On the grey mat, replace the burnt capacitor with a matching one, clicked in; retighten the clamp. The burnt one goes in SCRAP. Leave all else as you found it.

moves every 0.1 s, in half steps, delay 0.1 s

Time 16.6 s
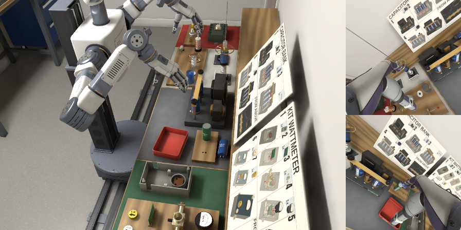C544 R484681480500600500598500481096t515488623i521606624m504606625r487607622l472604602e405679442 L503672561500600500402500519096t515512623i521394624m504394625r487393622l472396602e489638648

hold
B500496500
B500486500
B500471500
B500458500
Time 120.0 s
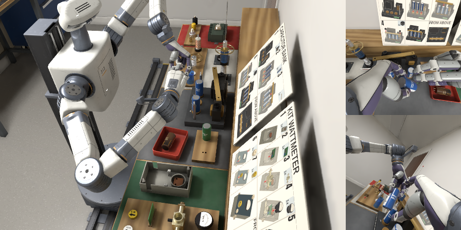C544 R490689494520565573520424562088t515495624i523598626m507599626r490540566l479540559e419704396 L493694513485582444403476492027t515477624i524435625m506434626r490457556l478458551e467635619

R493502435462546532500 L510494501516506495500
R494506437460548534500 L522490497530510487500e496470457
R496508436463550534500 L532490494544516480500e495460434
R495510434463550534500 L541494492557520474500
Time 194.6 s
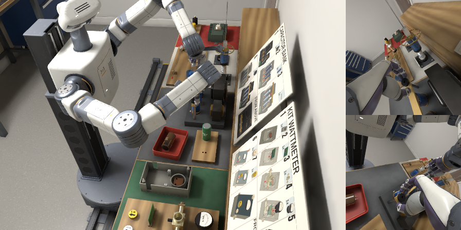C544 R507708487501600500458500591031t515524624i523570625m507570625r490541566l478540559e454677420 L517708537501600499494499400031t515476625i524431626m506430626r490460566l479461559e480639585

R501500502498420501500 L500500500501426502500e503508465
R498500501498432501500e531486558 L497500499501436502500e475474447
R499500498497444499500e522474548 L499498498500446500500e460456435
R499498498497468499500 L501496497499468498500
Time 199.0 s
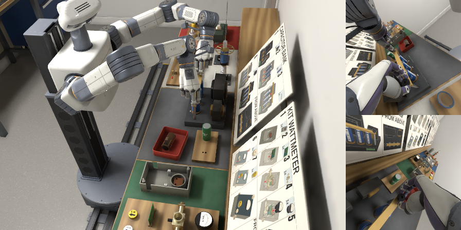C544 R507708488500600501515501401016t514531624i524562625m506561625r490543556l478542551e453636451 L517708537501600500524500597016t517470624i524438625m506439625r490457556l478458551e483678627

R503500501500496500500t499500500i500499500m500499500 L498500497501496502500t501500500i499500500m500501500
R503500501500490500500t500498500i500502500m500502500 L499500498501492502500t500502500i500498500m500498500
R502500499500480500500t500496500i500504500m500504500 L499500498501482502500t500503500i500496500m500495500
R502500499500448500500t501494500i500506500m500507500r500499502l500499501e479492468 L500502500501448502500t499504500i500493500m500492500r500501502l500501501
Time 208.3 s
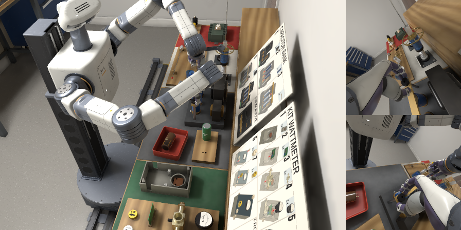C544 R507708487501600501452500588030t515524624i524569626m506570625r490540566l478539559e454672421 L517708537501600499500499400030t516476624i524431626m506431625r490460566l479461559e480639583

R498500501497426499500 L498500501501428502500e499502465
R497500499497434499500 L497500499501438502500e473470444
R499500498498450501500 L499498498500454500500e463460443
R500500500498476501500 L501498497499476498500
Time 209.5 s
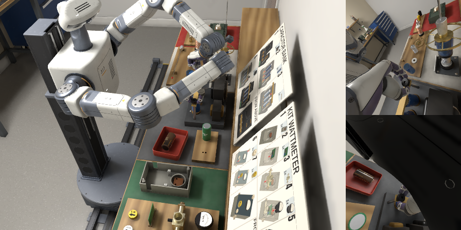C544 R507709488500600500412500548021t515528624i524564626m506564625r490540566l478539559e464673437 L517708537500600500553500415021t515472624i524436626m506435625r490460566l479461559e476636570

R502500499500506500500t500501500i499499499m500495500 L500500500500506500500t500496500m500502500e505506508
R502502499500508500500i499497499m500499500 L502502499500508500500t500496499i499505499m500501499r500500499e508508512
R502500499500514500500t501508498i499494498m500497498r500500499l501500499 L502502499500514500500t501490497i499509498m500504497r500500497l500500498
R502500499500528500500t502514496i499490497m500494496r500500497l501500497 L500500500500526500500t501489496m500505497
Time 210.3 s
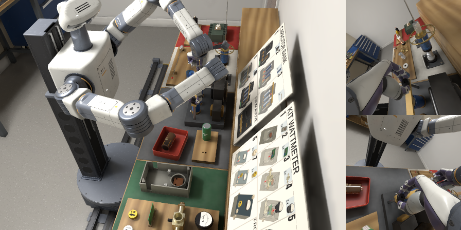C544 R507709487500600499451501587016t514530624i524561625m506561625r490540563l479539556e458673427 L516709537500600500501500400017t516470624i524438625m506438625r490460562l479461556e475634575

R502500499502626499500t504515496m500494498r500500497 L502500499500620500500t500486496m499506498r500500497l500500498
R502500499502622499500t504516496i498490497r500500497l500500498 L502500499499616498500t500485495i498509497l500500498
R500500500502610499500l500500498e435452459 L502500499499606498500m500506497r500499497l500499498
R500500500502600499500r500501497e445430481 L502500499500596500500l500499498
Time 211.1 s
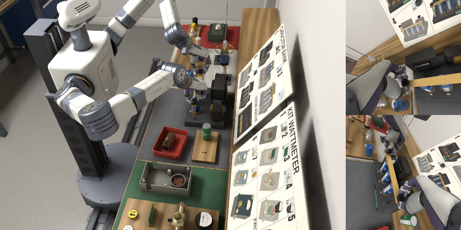C544 R507709487499600500583501555016t514530624i525561626m506561625r490541557l479540552e435656410 L517709537500600500401500488016t515470624i524439625m506438624r491459557l479459552e473637610

R500500500499598498500r499501499l500501499 L499500498498594501500e488548584
R501500502500600500500r499501499 L500500500498594501500t502484496r500498499
R500500500500600500500 L499500498498594501500
R500500500498596501500e536450587 L501500497499594498500
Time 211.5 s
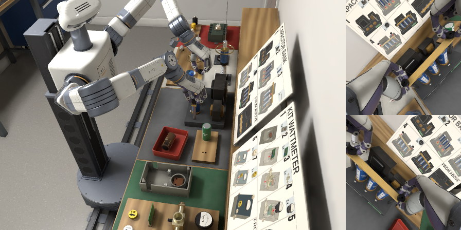C544 R507709488500600501600501492016t514530624i524561625m505561625r490542556l478542551e436642420 L517709537499600500413499550016t514470624i524439625m506438624r490458556l478458551e471646627

R500500500498596501500 L501500497499594498500e516576535
R500500500498598501500 L501500497500594500500e533604521
R500500500498602501500 L501500497500598500500e544618502
R502500499498610501500 L502500499500606500500e550610474
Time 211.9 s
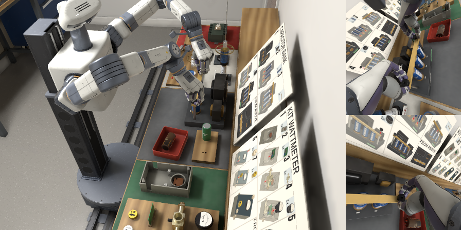C544 R507709487500600501573501432016t514530624i524561625m505561625r490542556l478542551e443634437 L517709537500600501461499592016t515471624i524439625m506439624r490457556l478458551e474661634

R500500500498616501500e553516585 L500500500498612501500
R501500502499588503500 L499500498499586503500
R501500502499540503500
L498500497
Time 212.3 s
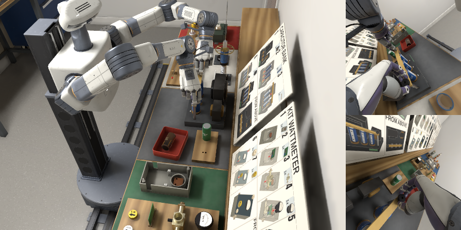C544 R507709487500600500517500401016t513530624i523560625m505561625r490542556l478542551e451635452 L517709537500600500523500597016t516470624i524439625m506439624r490457556l478458551e483677628

Rt506516495i499491497r500501500 L498500497500502500500
hold
L499500498
Lt499484495i499508498m500504499
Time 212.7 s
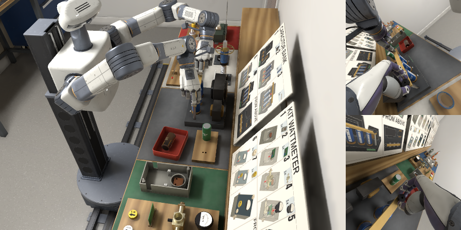C544 R507709487500600500515500401016t514530624i524560625m505561625r490543556l478542551e452635453 L517709537500600499524501597016t516470624i524439625m506439624r490457556l478458551e483678627

Rt503510498i499494499m500496499 Lt499490497i499505499m500502499
Rt500502500i500499500m500499500 L499500498503498501500t500498500i500501500m500501500
R500500500501496502500t500498500i500502500m500502500 L499500498503494501500t500502500i500498500m500498500
R500500500501490502500t500496500i500504500m500504500 L499500498503490501500t500504500i500496500m500496500
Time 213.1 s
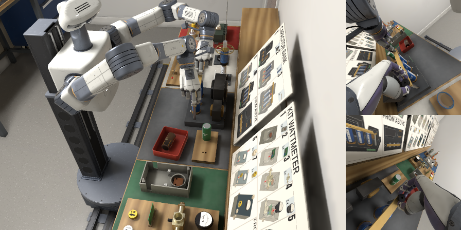C544 R507709487500600500516500401017t513529624i524561626m505561625r490543556l478542551e452635453 L517708537500600500523500597018t516471625i524438626m506438625r490457556l478458551e483678627

R500500500500472500500t501495500i500508500m500507500r500499501l500499501 L499502498501474502500t500505500i500493500m500494500r500501501l500501501
R500500500500436500500t501495500i499507500m501507500r500500503 L500502500500438500500t499504500r500501502l501502503
R498500501500406500500t501499500r500499504l500499504e464494430 L498500501500408500500t499502500m500496501r500502506l500502505e465466545
R497498499500394500500m501502500r500497505l501499503 L497498499500398500500t499500500r500501504
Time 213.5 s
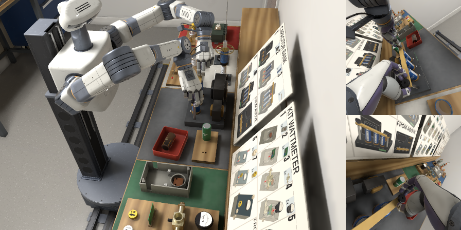C544 R508709487499600500544500410030t514523624i524569626m506569625r490543558l478541552e450635448 L517709537499600500494500600029t516476625i524431626m506433625r490458557l479460553e481676630

R497500499500394500500r500498506l501499506e457512409 L497498499500398500500r500503504
R500502500500398500500r500500504 L499502498500400500500r500502503l501500502
R501502502500398500500r500501503l500499504 L502500499500400500500r500501503
R500500500503398501500r500500502l500500502e458548410 L502500499500402500500r500500502l501500502e505444463
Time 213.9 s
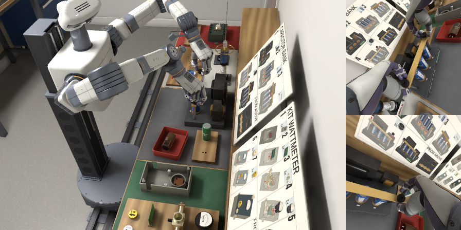C544 R507709488499600499593500463030t515525624i523570626m506570625r490541564l479539558e442637431 L516709537499600500431499573030t515476625i524431626m507431625r490461563l478461557e476667635

R499500498503402501500 L502498499500404500500r500500502l500500502
R501500497502404499500 L499498498502406499500r500500502e518444436
R502502499500406500500 L500500500502408499500r500499501l500500502
R502500499501408502500 L502502499502408499500r500499501
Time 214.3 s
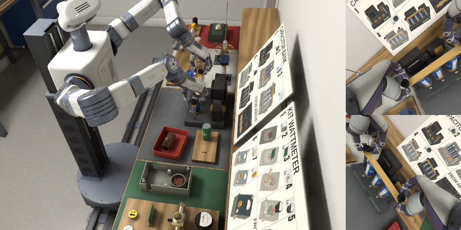C544 R507709488500600499595501530030t515525624i523570626m506570625r490541566l478539559e435647415 L516708537500600499401500515030t515476625i524431626m507431625r490461565l479461559e478657626

R502500499503408501500 L500502500501410502500e522464414
R502500499503406501500 L500500500501408502500
R502502499503404501500 L500500500501408502500e514472409
R500502500501402502500 L499502498502404503500e498452403
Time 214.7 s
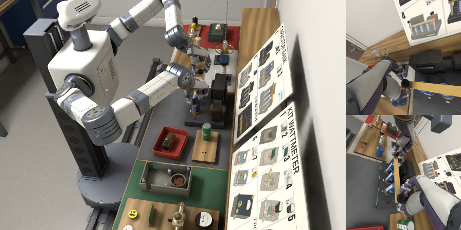C544 R507708487500600499559501581030t515525624i523570626m506570625r490541566l478539559e436660409 L517708537501600499411500454030t515476625i524431626m507431625r490460566l479461560e482650610

R501502502500390500500 L500502500502394503500e482434390
R500500500500380500500 L498498501503384501500e477440388
R500500500500372500500 L500498500502378499500e486470399
R501500502500374500500 L500498500500378500500
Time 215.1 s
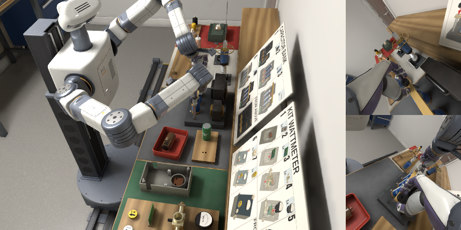C544 R507709487501600500485501599030t515525624i523570626m506570625r490541566l478539559e447670415 L516709537500600500466500406030t515476625i524431626m507431625r490460566l479461560e480640590

R502502503499394503500 L500500500500398500500e511518452
R501502502498414501500 L500502500501418502500
R498500501498428501500 L498502501501434502500e489488457
R499498498497438499500 L497500499500442500500e462460439
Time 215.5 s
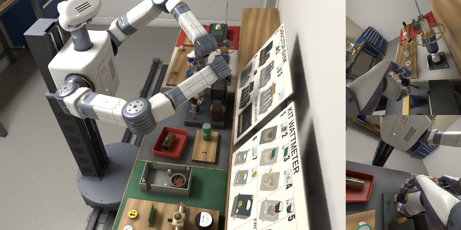C544 R507709488501600501425500566030t515525624i523570626m506570625r490541566l478539559e460673430 L517709537500600500533500405030t515476625i524431626m507431625r490460566l479461560e481641579

R500498500497460499500 L499496498499462498500e463462448
hold
R500500500 L501500502
L504502502500500500500
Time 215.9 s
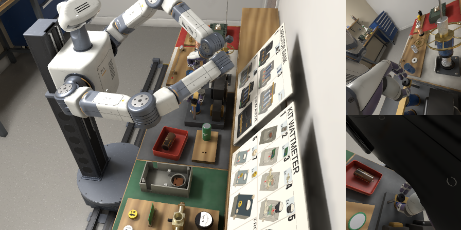C544 R507708487501600501412500547030t515525624i523570626m506570625r490541566l478539559e464673437 L516709537500600500553500415030t515476625i524431626m507431625r490460566l479461560e476636570

hold
L499500498
Rt500504500i500494500m500495500 Lt500494500i500506500m500505500
L500500500500502500500
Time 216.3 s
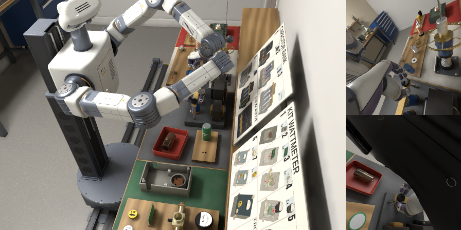C544 R507709487501600500412500547030t515525624i523569626m506570625r490541566l478539559e464673437 L517709537501600500553500415030t515476625i524431626m507431625r490460566l479461560e476636570

R500500500500502500500t500504500i500494500m500495500 Lt500494500i500506500m500505500
R500500500500504500500t500504500i500493499m500495500 L500500500500504500500t500495500i500507500m500505500
R500500500500506500500m500495500 L500500500500506500500t500499500i499503500m500501500e507504510
R502502499500508500500t500499500i500499499m500495500 L500500500500508500500t500493498i499505498m500503498r500500499l500500499e509506513
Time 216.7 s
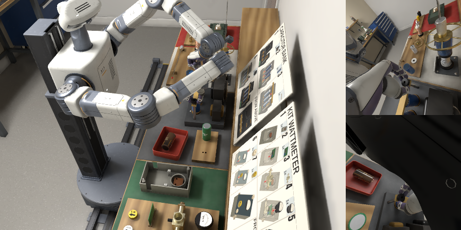C544 R507709488501600500413500549019t515529624i524563626m506563625r490541566l478539559e464673437 L517709537501600500551500414019t515470625i525437627m507436626r490460566l479461560e476636570

R502502499500510500500t501501500i500498500m500499500 L500502500498510501500t501487496i498507497m499506497r500500497l500500497e507504510
R502502499500516500500t501508498i499495499m500497498r500500499 L502500499500514500500t501482494i498510497m499508497l501500497
R502500499500542500500t502514496i499491498m500494497r500500497l501500497 L502500499500540500500r500500497
R502502499500582500500t502517495i498490497m499491496e459498434 L500500500500578500500t501483494i499510497r500500497l501499497
